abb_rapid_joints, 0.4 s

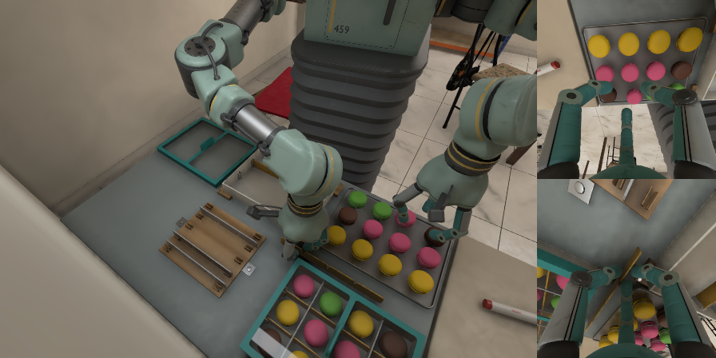R joints 79 7 -96 74 -128 96 51, 530 19 26, 0 0 -100, -98 19 0, 16, tips 0 -16 146, 14 8 146, -14 8 146. L joints 87 49 -92 118 -127 105 -39, 436 223 119, 0 0 -100, 25 -97 0, 47, tips 0 32 147, 27 -16 147, -28 -16 147. Torso joints 464. Base. Camera 801 77 553, -60 -28 -75, -40 92 -2
T_ROB_R: MoveAbsJ [78.9,6.5,-95.6,74.4,-128.3,96.1,51.3], vmax, fine, tool0;
T_ROB_R: g_MoveTo 16.3;
T_ROB_R: Set_thumb [0.0,-16.5,146.4];
T_ROB_R: Set_index [13.6,8.0,146.1];
T_ROB_R: Set_middle [-13.9,8.4,146.2];
T_ROB_L: MoveAbsJ [87.0,48.7,-92.2,117.8,-127.2,105.0,-39.1], vmax, fine, tool0;
T_ROB_L: g_MoveTo 47.2;
T_ROB_L: Set_thumb [0.0,31.5,147.0];
T_ROB_L: Set_index [27.3,-15.6,146.5];
T_ROB_L: Set_middle [-27.7,-15.6,146.7];
Set_torso [463.7];
Set_base [0.0,0.0,0.0];

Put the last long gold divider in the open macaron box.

T_ROB_R: MoveAbsJ [78.7,6.4,-95.6,73.9,-128.2,96.0,51.4], vmax, fine, tool0;
T_ROB_R: g_MoveTo 7.9;
T_ROB_R: Set_thumb [0.0,-11.5,146.4];
T_ROB_R: Set_index [10.6,6.0,146.1];
T_ROB_R: Set_middle [-10.9,6.4,146.2];
T_ROB_L: g_MoveTo 47.4;
T_ROB_L: Set_thumb [0.0,32.1,146.8];
T_ROB_L: Set_index [27.8,-15.7,146.7];
T_ROB_L: Set_middle [-28.1,-15.7,146.8];
